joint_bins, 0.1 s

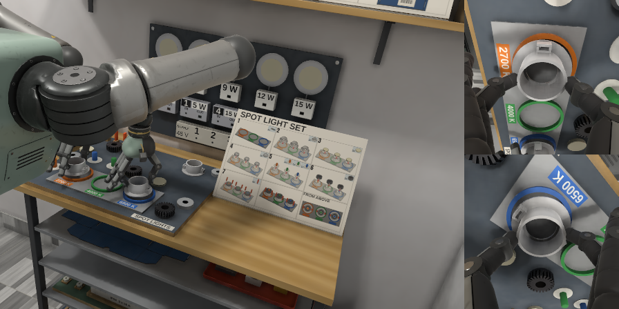R joints 105 29 -114 122 -69 2 45, 422 -119 75, 0 -1 -100, -71 70 0, 52, tips 0 -36 145, 23 84 143, 0 34 147, -23 84 143. L joints 104 28 -112 122 -70 2 1, 418 107 76, 0 -1 -100, 100 -1 0, 52, tips 0 36 145, 23 -82 144, 0 -34 146, -23 -82 144. Torso joints 703. Base. Camera -389 -651 626, 87 27 -41, 35 -93 13

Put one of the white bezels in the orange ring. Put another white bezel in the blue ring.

127 129 127 128 129 127 127 76 128 128 128 128 128 128 128 128 128 128 128 128 128 127 128 126 128 128 127 76 128 128 128 128 128 128 128 128 128 128 128 128 128 128 128 128
